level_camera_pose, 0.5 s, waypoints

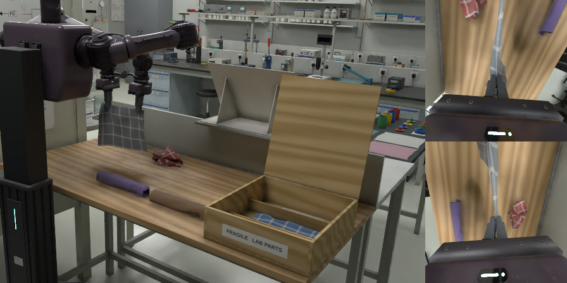R -306 428 1946, -9 99 4, 45 0 89, 2. L -455 428 2021, 0 100 0, -46 0 -89, 2. Base. Camera 1544, 1 28 96, 100 -4 0
R423607736491599504545500589002 L386607755500600500454500411002 B500500500

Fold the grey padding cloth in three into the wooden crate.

R424607736491599504545500589002 L386607755500600499455499411002
